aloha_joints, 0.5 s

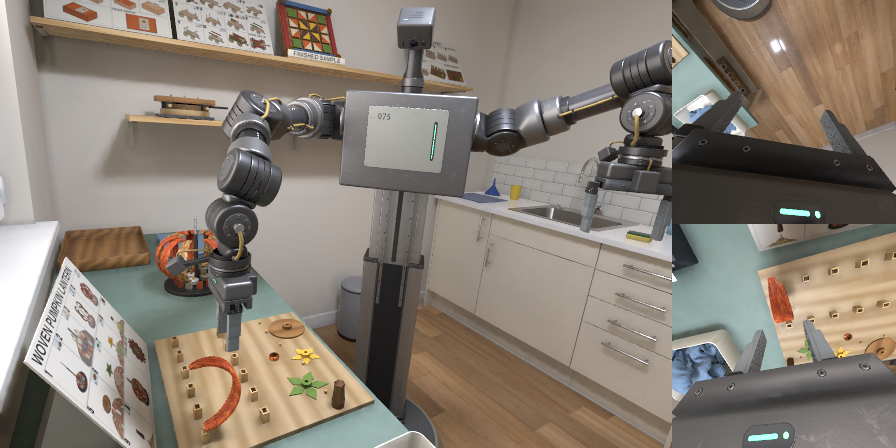R joints 90 11 -125 48 -62 21 0, 670 -250 222, 2 -2 -100, -73 -68 0, 53. L joints 137 57 -133 117 -79 21 143, 432 430 443, 0 0 -100, 0 100 0, 110. Torso joints 880. Base. Camera 1226 43 598, -95 -19 -25, -21 97 7
[2.398, 1.003, -2.313, 2.044, -1.377, 0.361, 2.487, 1.00, 1.576, 0.197, -2.190, 0.842, -1.089, 0.370, -0.007, 0.48, 0.880, 0.000, 0.000, 0.000]

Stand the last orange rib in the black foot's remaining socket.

[2.398, 1.002, -2.312, 2.044, -1.377, 0.361, 2.488, 1.00, 1.479, 0.143, -2.227, 0.706, -1.031, 0.394, -0.037, 0.48, 0.880, 0.000, 0.000, 0.000]
